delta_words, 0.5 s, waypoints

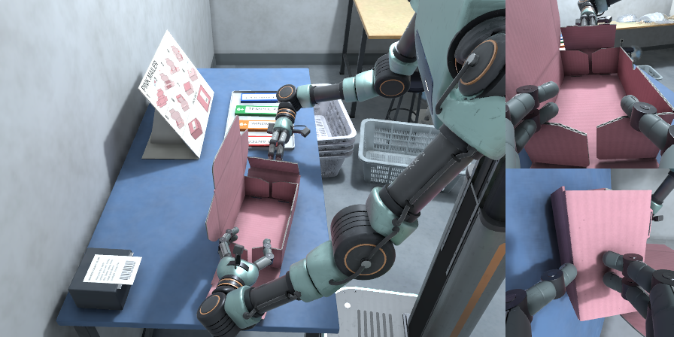R 47 795 953, -22 37 -90, -10 -93 -36, 25, tips 0 -22 145, 12 21 147, -12 21 147. L -26 791 663, 24 17 96, 96 10 -25, 62, tips 0 40 146, 12 -38 147, -12 -39 147. Base. Camera 877, -2 65 76, 100 2 0

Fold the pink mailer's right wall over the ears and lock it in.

R left 4 down 10 near 15 tipaway 0 open 11t500495500i500506500m500505500 L right 4 down 8 near 2 tipright 1 open 4t500504499i500500500m500498500 B500500500
